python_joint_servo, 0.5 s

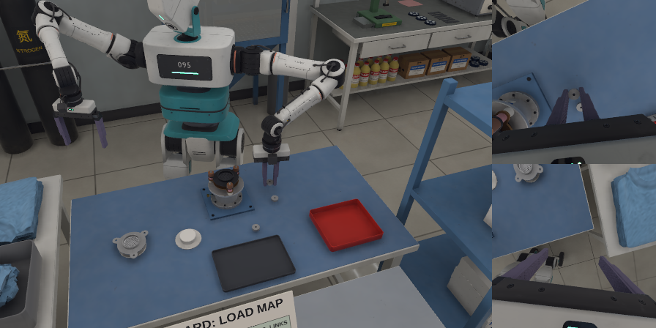R joints -26 130 23 115 -60 68 -144, 395 -321 226, 0 0 -100, 0 -100 0, 128. L joints 100 78 -124 126 77 -69 62, 324 342 46, 0 0 -100, -21 98 0, 27. Torso joints 388. Base. Camera 1463 395 1068, -77 -10 -63, -13 99 0
right.servo_j([-0.459, 2.267, 0.396, 2.009, -1.052, 1.187, -2.508])
right.gripper.move(0.128)
left.servo_j([1.745, 1.369, -2.167, 2.201, 1.341, -1.212, 1.077])
left.gripper.move(0.027)
torso.move(0.388)
base.move(0.000, 0.000, 0.000)

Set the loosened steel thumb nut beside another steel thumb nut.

right.servo_j([-0.463, 2.264, 0.402, 2.007, -1.055, 1.192, -2.506])
left.servo_j([1.623, 1.328, -2.156, 2.150, 1.271, -1.126, 1.001])
left.gripper.move(0.000)
